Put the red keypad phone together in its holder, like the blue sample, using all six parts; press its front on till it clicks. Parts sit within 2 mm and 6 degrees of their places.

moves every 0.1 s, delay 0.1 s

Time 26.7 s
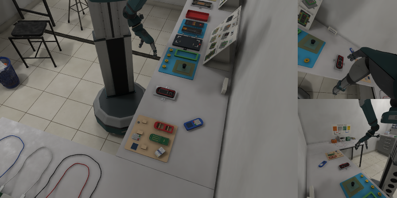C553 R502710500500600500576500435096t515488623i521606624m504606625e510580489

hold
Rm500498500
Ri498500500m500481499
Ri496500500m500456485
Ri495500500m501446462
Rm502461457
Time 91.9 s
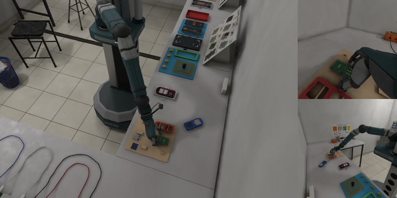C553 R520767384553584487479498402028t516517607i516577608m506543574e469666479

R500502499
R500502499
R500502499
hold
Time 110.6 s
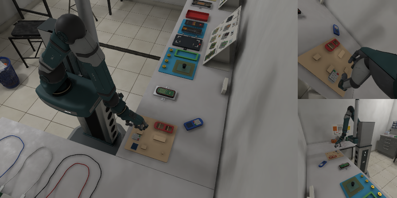C553 R488749389499600494595499469025t516519606i517575607m506543574e437610408

R496542496
R497533498
R498524499
R499518500
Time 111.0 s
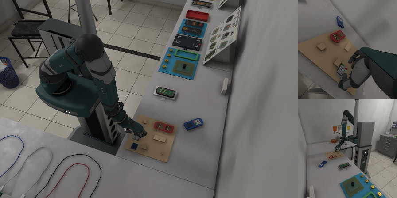C553 R487765388499600493595499468025t516519607i516575608m506543574e451624401

R500513500
R500509500
hold
R499501500
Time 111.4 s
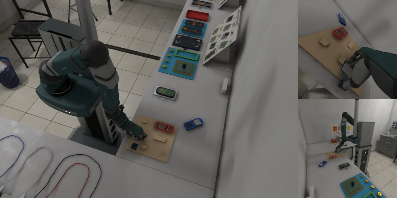C553 R487770388499600493595499468025t516519607i516575608m506543574e455630399

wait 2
R500500500
Rt501504500i501495500
hold
Ri501495500
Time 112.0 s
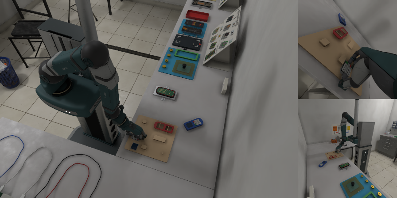C553 R487770388499600493595499468021t517521607i517572608m506543574e455630399

Rt500499500i500499500
Rt500500499i500497499m500500499
Rt500501499m500500497
R500499500t500503499i501496499
R500495500m500500497
R500491500i500496499m500500497
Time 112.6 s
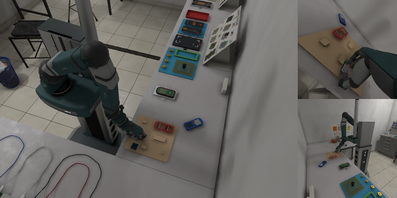C553 R487770388499600493595499468020t517521606i517570608m506543571e455630399

R500487500i500496499m500500497
R500483500m500500497
R500479500m500501498
R500474500t500502499
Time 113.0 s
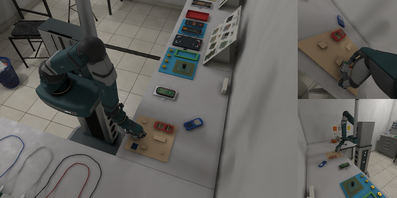C553 R487765388499600493595499468020t517522607i517570608m506544568e452625400

R502468501
R505467504501499500500
R509473507501498500500
R510482508501498500500
